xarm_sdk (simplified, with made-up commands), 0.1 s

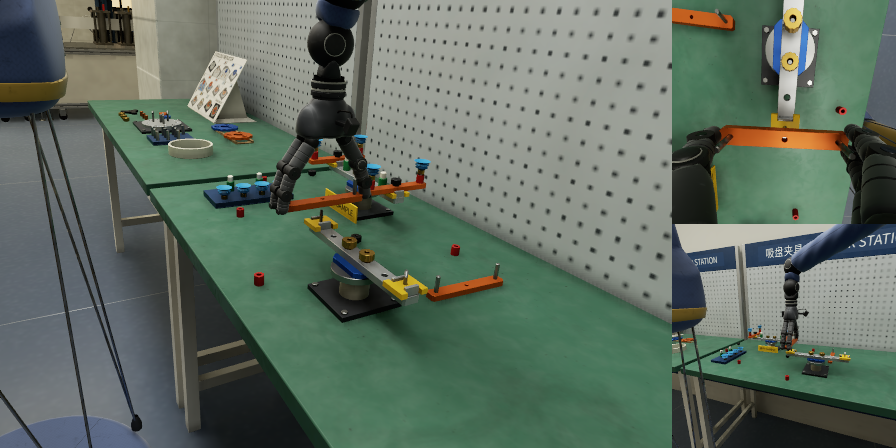R 564 -281 146, 1 -1 -100, -100 -3 -1, 152, tips 0 -93 176, 15 89 178, -15 89 178. Base. Camera 152 -1046 446, 46 80 -38, 88 -48 6
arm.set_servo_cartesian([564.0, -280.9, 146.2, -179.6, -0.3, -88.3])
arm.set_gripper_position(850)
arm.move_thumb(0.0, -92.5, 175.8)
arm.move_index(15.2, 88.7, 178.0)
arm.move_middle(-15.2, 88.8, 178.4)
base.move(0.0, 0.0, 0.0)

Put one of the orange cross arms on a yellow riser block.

arm.set_servo_cartesian([563.5, -280.5, 137.8, -179.6, -0.3, -88.3])
arm.set_gripper_position(805)
arm.move_thumb(0.0, -73.2, 182.5)
arm.move_index(15.2, 67.6, 183.6)
arm.move_middle(-15.2, 71.8, 183.3)
